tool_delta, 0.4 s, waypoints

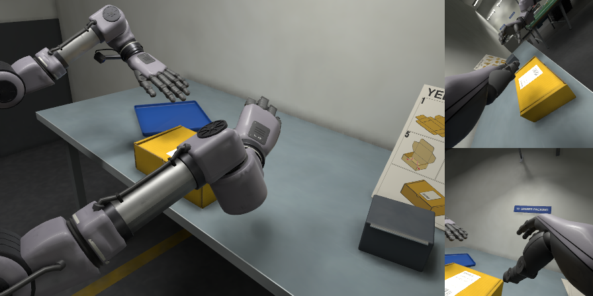R 49 303 660, -9 50 86, 44 -76 48, 83, tips 15 -2 124, 25 96 125, 5 96 125, -15 96 122, -38 95 107. L -170 361 932, 23 97 -4, -74 20 64, 29, tips 55 -104 74, 30 -143 97, 5 -154 102, -20 -145 97, -44 -122 85. Base. Camera 1317, 2 47 88, 100 -4 0

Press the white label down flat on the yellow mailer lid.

R500500500500500500499t500501500i500500500m500500500r500500500l500500500 L505523472504504500499i500500500m500500499r500500500l500501501
